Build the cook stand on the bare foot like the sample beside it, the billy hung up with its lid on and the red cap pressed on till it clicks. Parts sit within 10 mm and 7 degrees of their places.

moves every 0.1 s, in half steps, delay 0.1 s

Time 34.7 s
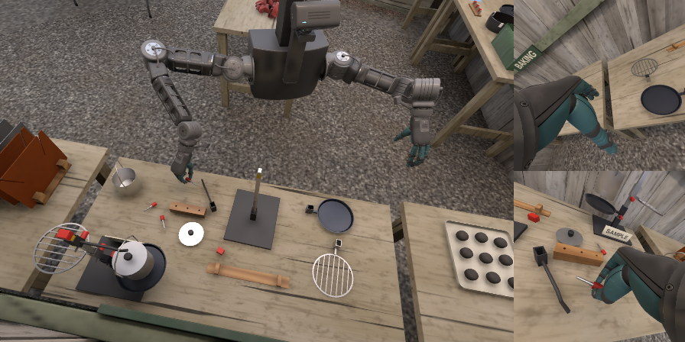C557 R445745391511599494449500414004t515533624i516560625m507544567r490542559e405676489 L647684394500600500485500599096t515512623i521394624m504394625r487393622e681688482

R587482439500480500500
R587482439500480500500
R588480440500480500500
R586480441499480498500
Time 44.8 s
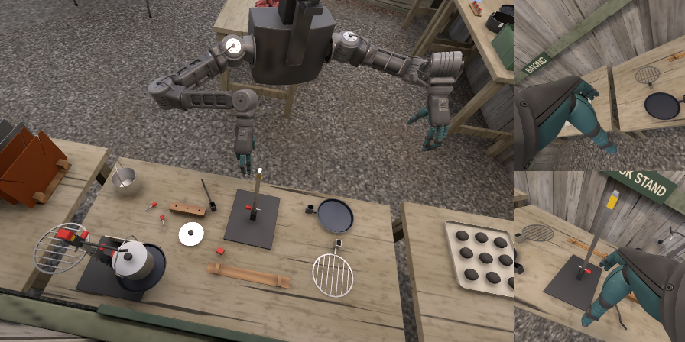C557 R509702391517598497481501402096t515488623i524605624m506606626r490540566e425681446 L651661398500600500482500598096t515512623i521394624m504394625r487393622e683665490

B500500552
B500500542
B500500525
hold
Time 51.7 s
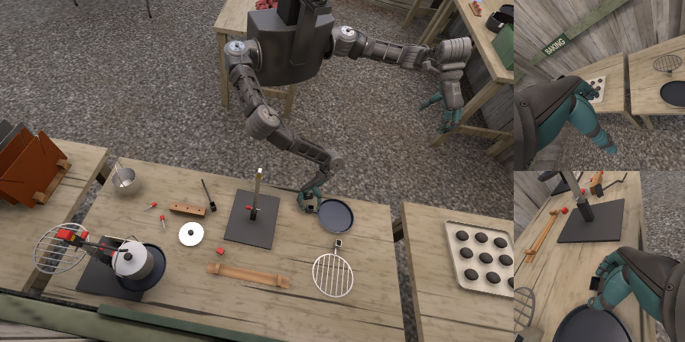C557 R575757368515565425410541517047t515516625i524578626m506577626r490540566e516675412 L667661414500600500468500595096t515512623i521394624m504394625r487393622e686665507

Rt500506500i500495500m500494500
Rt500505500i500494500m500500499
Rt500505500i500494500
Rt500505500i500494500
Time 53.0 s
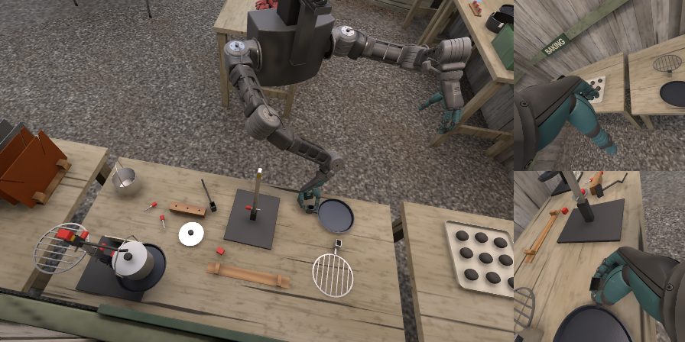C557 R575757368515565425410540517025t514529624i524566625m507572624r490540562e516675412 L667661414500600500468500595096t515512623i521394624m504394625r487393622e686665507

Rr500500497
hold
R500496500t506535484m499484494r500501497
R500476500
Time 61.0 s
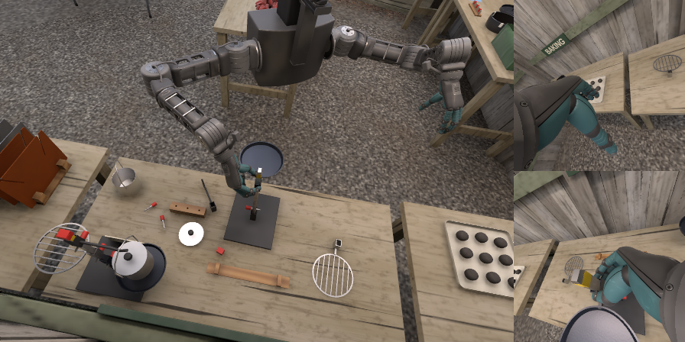C557 R511691358580559512484540410024t512528624i524564625m507571625r490543556e421661446 L667661414500600500468500595096t515512623i521394624m504394625r487393622e686665507

R500576500
R498576501
R498574501
R498574501504500500500
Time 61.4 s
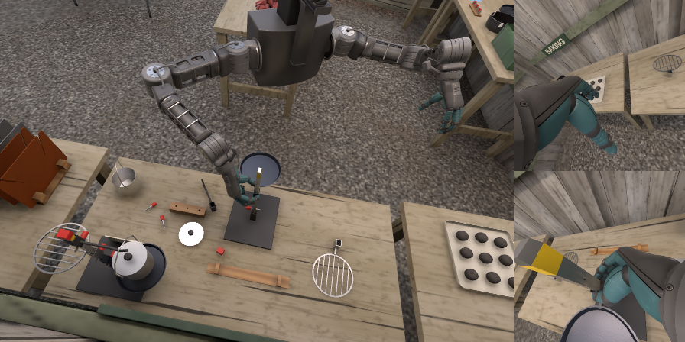C557 R511708358580559512484540410024t512528624i524564625m507571625r490543556e421663446 L667661414500600500468500595096t515512623i521394624m504394625r487393622e686665507

R498574501
R498572501
R498568501
R498558501
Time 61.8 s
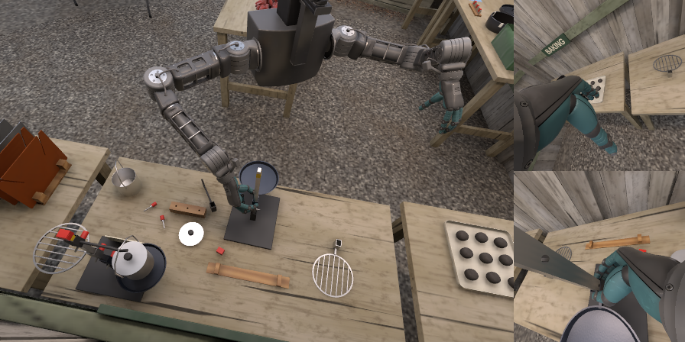C557 R511722358579559512483541410024t512528624i524564625m507571625r490543556e422665444 L667661414500600500468500595096t515512623i521394624m504394625r487393622e686665507

R498544501
R498530501
R498520501
R498510501
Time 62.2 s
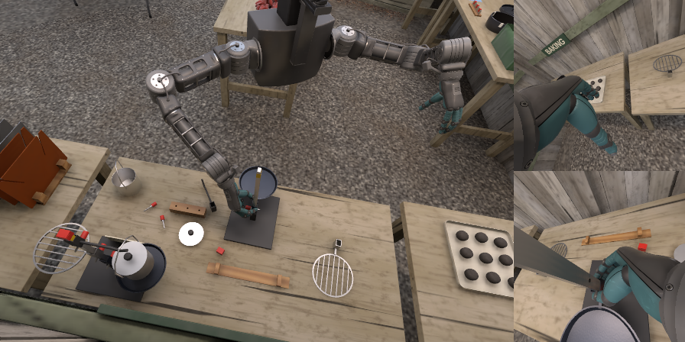C557 R511731357580559512483541410024t512528624i524563625m507571625r490543556e423667442 L667661414500600500468500595096t515512623i521394624m504394625r487393622e686665507

hold
hold
R500500500504500500500
hold
hold
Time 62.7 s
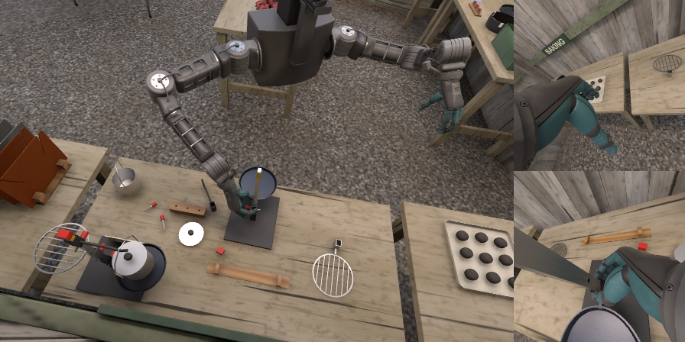C557 R511731357580559512483541411024t512528624i524563625m507571624r490543556e423667442 L667661414500600500468500595096t515512623i521394624m504394625r487393622e686665507

hold
R500500500504500500500
hold
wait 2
R500500500497500499500t505527490i498488496m499489496
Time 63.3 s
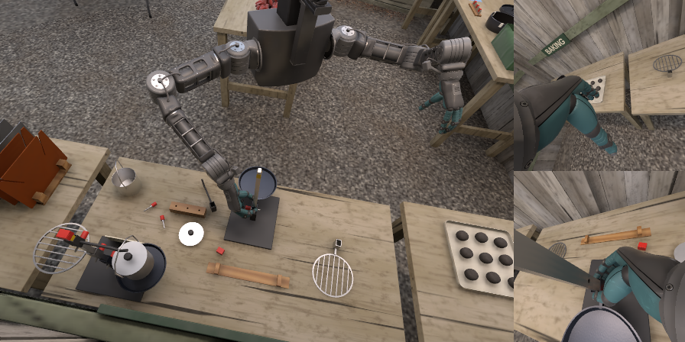C557 R511731357580559513483542411024t511528624i524563625m507571625r490543556e424667442 L667661414500600500468500595096t515512623i521394624m504394625r487393622e686665507

Rt501508498i499496499m500497499
Rt500499500i500501500m500501500
R500500500t500497500i500503500m500504500
Rt500495500i500506500m500506501
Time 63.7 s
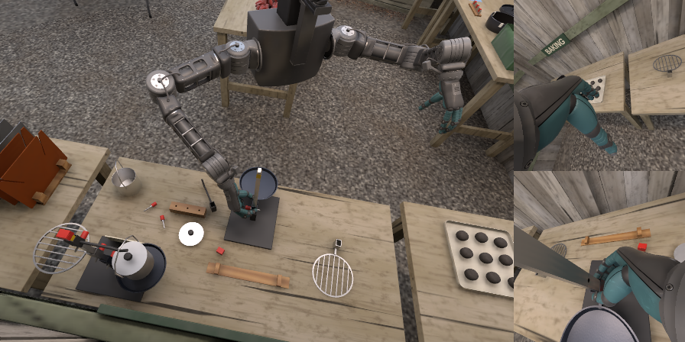C557 R511731357580559512483541410028t511525624i524565625m507572624r490543556e423667442 L667661414500600500468500595096t515512623i521394624m504394625r487393622e686665507

Rt502487500i500515500m500513501r500498505
Rt503489500i500512500m500507501r500497506
Rt503494500m499501500r500498506
Rm499496500r500500505
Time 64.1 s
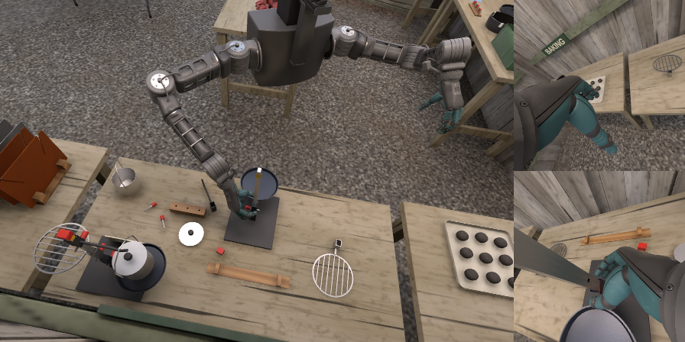C557 R511731357580559512483541410052t514514624i524579625m507583625r490540561e423667442 L667661414500600500468500595096t515512623i521394624m504394625r487393622e686665507

Rt501501500
Rr500500503
hold
hold
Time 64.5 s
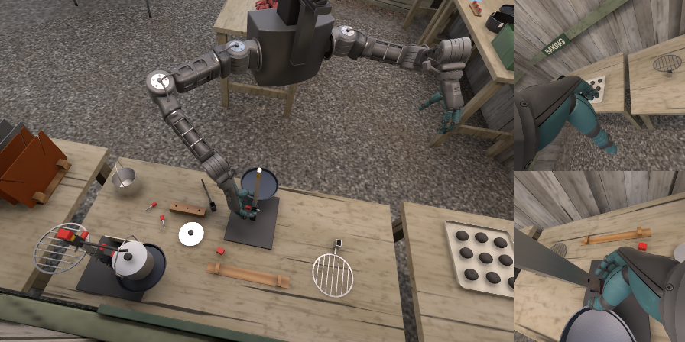C557 R511731357580559512483541410050t515515624i524579625m506579625r490540566e423667442 L667661414500600500468500595096t515512623i521394624m504394625r487393622e686665507

R481496507498498501500
R461490512
R449486512
R451484511
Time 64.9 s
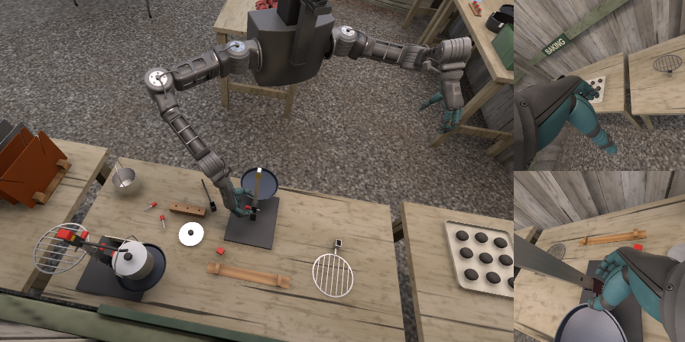C557 R504729359579560512484540410050t515515624i524579625m506579625r490540566e420666447 L667661414500600500468500595096t515512623i521394624m504394625r487393622e686665507

R460484508
R471488506
R483494503
hold
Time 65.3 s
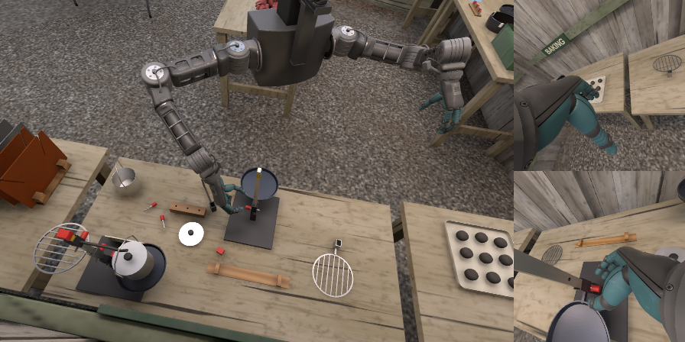C557 R498726360579560512484540410050t515515624i524579625m506579625r490540566e418665452 L667661414500600500468500595096t515512623i521394624m504394625r487393622e686665507

hold
hold
Rt500499500i499501501m500499500
Rt500494501i498508502m499489495
Rt500484501i495517501m499474480
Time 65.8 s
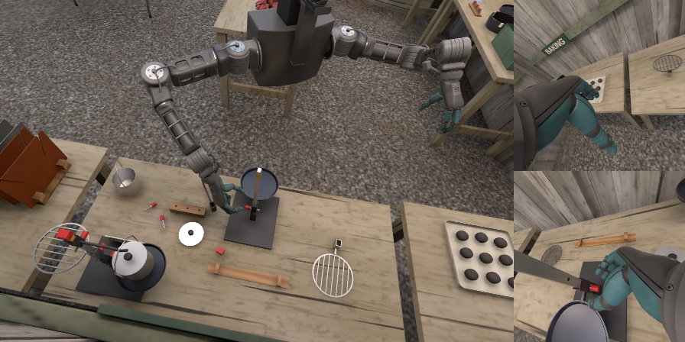C557 R498726360579560512484540410051t515513625i523583626m506575624r490540566e418665452 L667661414500600500468500595096t515512623i521394624m504394625r487393622e686665507

Rt500478499i494521498m500469462
Rt500481498i494517497m501480459
Rm501492473
Rt500495499i498503499m501499489
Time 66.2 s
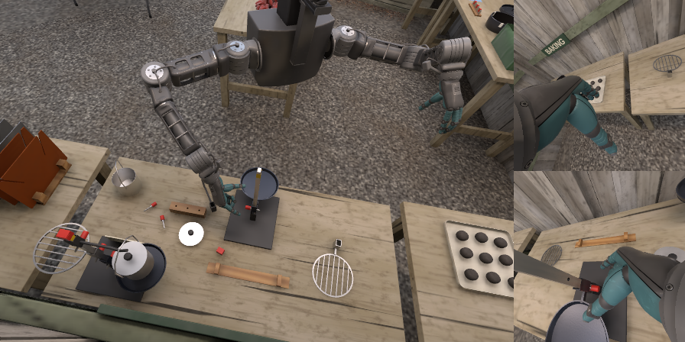C557 R498726360579560512484540410071t515489623i516605624m506544578r490540566e418665452 L667661414500600500468500595096t515512623i521394624m504394625r487393622e686665507

Rm500499496
Rm500500498
R486498504501504502500t500512502i499489502
R462496506503514505500t500514502
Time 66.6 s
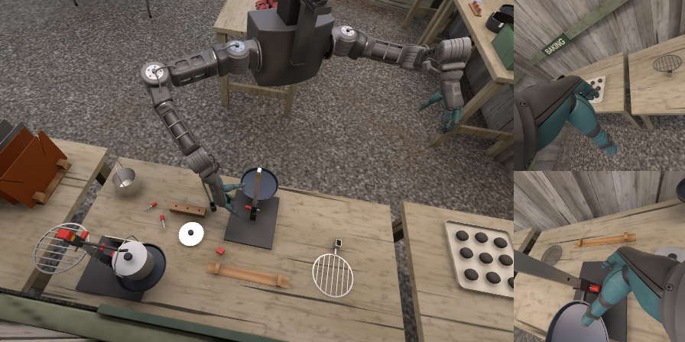C557 R497726361579560512482540410068t515490623i515602625m506544574r490540566e417665452 L667661414500600500468500595096t515512623i521394624m504394625r487393622e686665507

R436494510505524509500t500513501i500487501
R418494514506530510500i500490500
R409492515508534509500i500491499
R406492514509536511500t500503498i500490499
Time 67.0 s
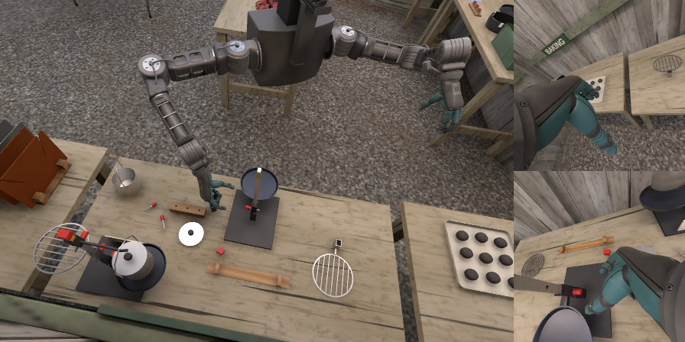C557 R482725362577564500464542417047t515504625i515588626m506544574r490540566e414664460 L667661414500600500468500595096t515512623i521394624m504394625r487393622e686665507

R406492514509536511500t500509500i500489500
R406492514509536511500t500511500i500487500e487496548
R406492514510536513500t500511500i500495500e489498544
R406490514510536513500t500509500i500495500e491498540
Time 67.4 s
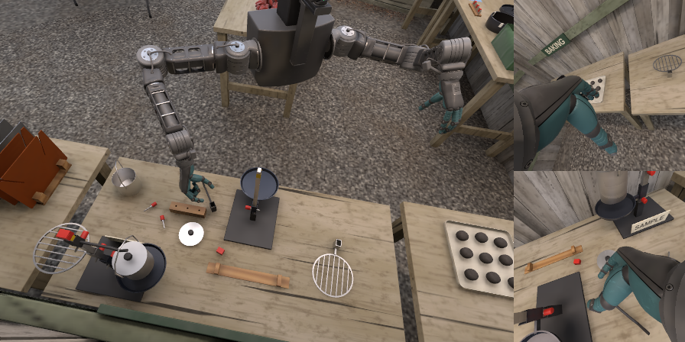C557 R459724365567572483437543435029t515515625i515573625m506544574r490540566e410662473 L667661414500600500468500595096t515512623i521394624m504394625r487393622e686665507

R410492514507536512500t500509500
R415496514507536512500t501506499i501489498m500500499r500500499
R419498513510536513500t500503500i500499500m500500501r500501500
R425498510510536513500t501509498i501492498m500500499r500500499
